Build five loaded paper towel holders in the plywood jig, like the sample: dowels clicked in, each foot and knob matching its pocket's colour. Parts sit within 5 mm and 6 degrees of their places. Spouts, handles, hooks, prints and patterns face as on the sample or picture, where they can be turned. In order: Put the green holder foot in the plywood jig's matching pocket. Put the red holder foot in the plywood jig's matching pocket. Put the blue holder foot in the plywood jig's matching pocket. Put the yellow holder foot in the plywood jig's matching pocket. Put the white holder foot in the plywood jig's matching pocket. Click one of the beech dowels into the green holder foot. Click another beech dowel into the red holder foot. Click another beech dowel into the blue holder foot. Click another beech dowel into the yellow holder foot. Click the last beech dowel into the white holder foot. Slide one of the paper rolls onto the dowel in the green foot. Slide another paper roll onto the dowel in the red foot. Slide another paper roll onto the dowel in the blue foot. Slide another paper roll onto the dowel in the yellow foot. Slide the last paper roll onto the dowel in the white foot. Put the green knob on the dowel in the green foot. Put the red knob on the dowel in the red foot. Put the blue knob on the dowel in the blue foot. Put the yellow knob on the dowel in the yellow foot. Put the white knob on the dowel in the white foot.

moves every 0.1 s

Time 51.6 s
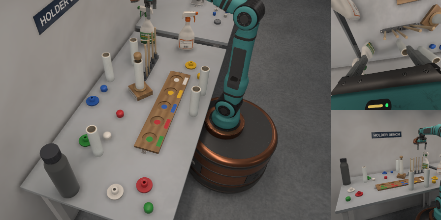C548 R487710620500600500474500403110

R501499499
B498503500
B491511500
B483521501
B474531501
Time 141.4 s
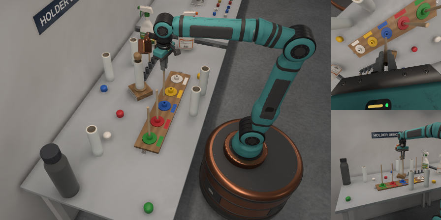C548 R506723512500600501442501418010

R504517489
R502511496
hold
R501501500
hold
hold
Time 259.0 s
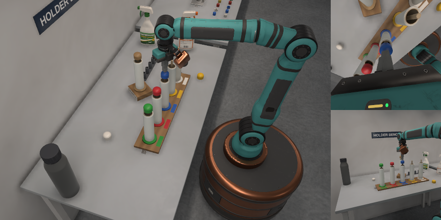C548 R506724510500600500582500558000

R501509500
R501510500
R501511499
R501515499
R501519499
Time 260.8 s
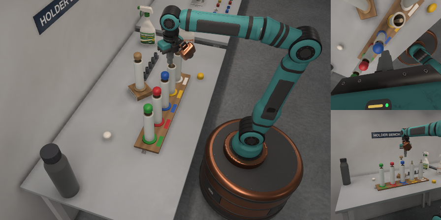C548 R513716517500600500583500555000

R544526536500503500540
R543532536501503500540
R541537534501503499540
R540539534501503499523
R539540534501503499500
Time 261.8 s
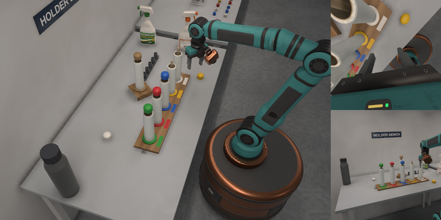C548 R548748548499600499588501548063

R529540544501503499500
R526539545501503499500
R522540545501503499500
R518540542501503500500
R513538532
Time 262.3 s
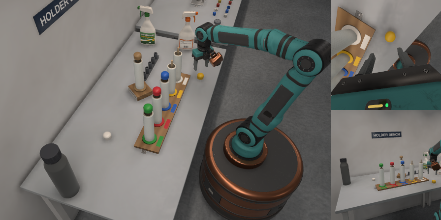C548 R559766567500600499590501544063

R508532521501502500500
R504522509
R502511503
R501504500
hold
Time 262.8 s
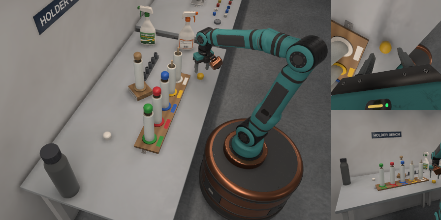C548 R561775572500600500591500542063

hold
hold
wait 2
R500509500
R500519500
R500527499
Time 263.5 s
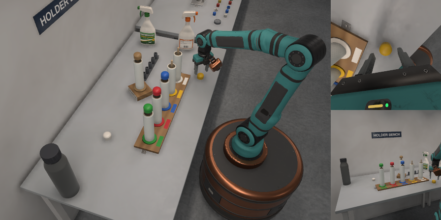C548 R561780573500600500591500542063

R501528499
R501524499
R501517500
R501509500
R501503499
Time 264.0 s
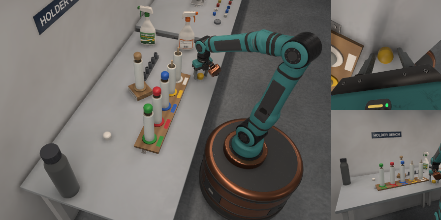C548 R561788573500600500591500542063

hold
R500499499500500500467
hold
hold
hold
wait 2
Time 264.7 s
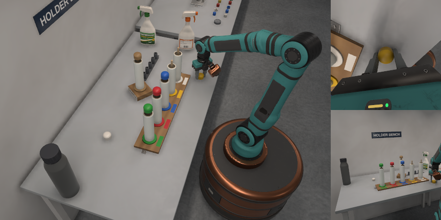C548 R561789573500600500591500542040

R501488499
R499476498
R495458495
R490448491
R483440486
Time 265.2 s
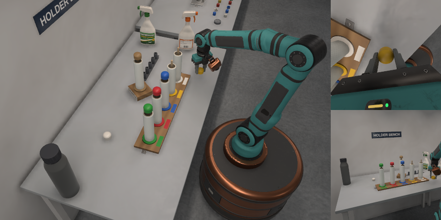C548 R559774571500600500591500542040

R478439482
R474441479
R472443476
R469445474
R467446473
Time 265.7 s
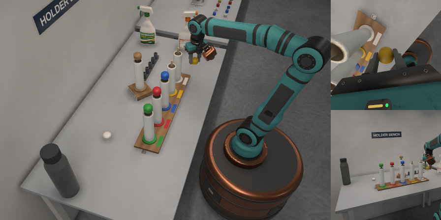C548 R546749561500600501591500542040

R466448473
R465449472
R464450471
R464450470
R463451470
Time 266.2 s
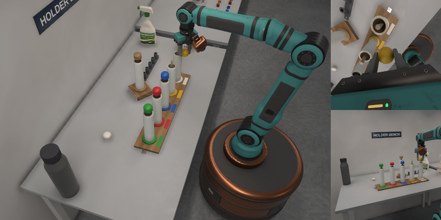C548 R531726549500600501591500542040

R463452470
R465457472
R469464474
R477479481
R485494487
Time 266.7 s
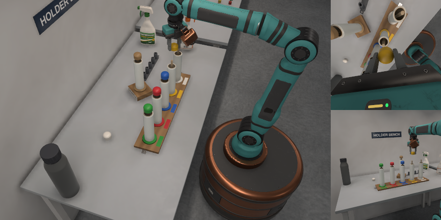C548 R517711538500600500591500542040

R493503494
R498505497
R500503499
hold
R501500500
hold
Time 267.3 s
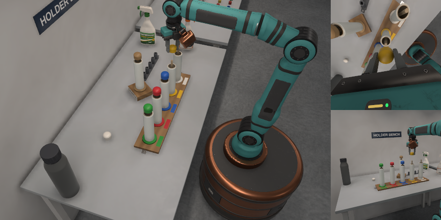C548 R515713537500600500591500542040

hold
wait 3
R500507501
R500515502
R500523502
R501526501
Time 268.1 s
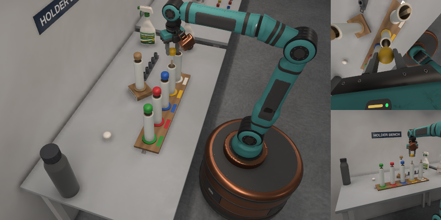C548 R515719538500600500591500542040

R501525500
R501522500
R501516500
R501512500
R501510499
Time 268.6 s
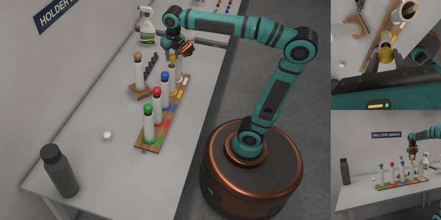C548 R515727538500600500591500542040

R501510499
R501512499
R501514500
R501520500
R501523500
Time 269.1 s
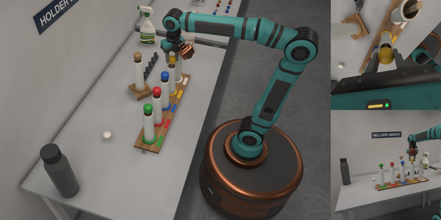C548 R515731538499600500591501542040

R500523500
R501521500
R501518500
hold
hold
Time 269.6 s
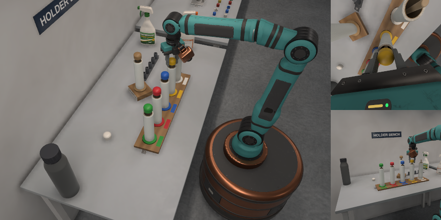C548 R515735538499600500591501542039

hold
R501505500
R501499500
hold
R501499500500500500523
hold
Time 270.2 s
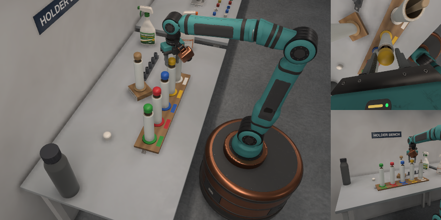C548 R515735538500600500591500542060

hold
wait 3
R501489499
R501477499
R500460499
R498450498
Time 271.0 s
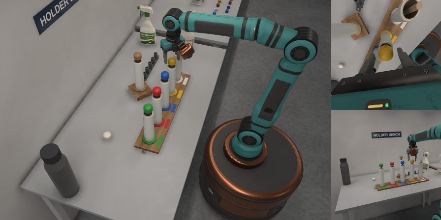C548 R515728538500600500591500542062

R491447494
R482454488
R469471481
R459489475
R453507470
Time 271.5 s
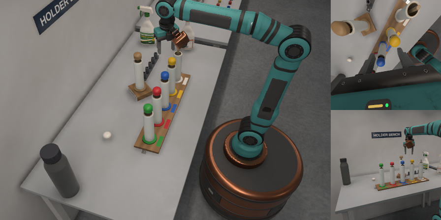C548 R505712532500600500591500542062

R451518467
R453523464
R454525462
R457526459
R458526458
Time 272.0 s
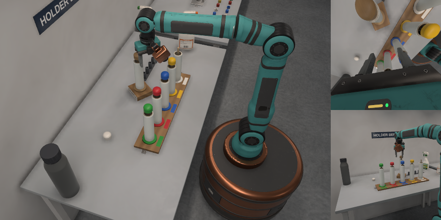C548 R484721517500600500591500542062

R459526457
R460525456
R461526455
R462526454
R463525454
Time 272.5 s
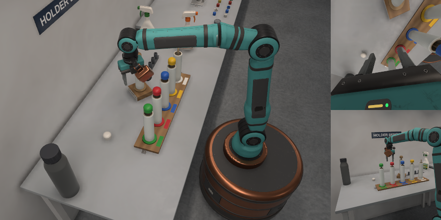C548 R466733497500600501591500542062

R463525454
R464527455
R464528455
R465531456
R466533457
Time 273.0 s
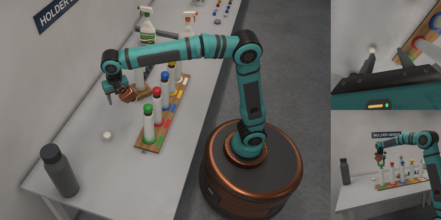C548 R449746477500600501591500542062

R468537460
R471540463
R475546469
R480548475
R487544484
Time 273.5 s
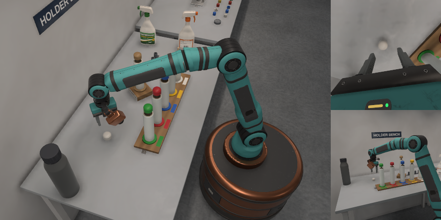C548 R436765462500600501591500542062

R494535491
R499522497
R501511500
R501504501
hold
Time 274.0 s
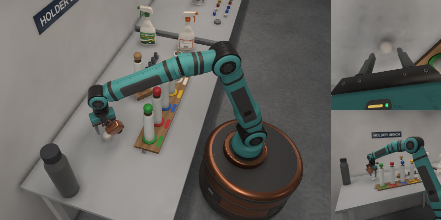C548 R435775459500600500591500542062

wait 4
R501498501
hold
hold
R501508501
R501518501
R501527501
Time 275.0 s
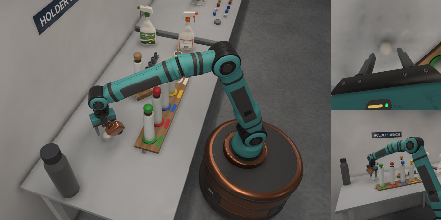C548 R435778459500600500591500542062

R501528501
R502523501
R502516501
R501508501
hold
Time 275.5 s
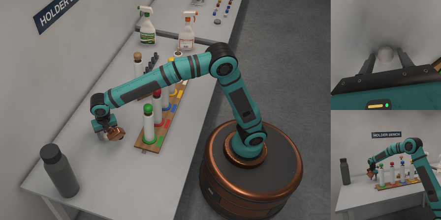C548 R435788460500600500591500542062

hold
R501498500500500500467
hold
hold
hold
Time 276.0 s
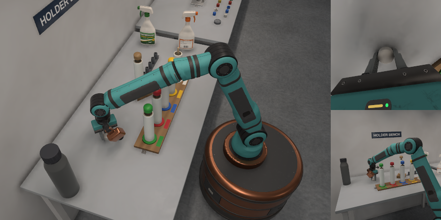C548 R435788459500600500591500542040

hold
hold
R501488501
R502475502
R504457505
R507445509
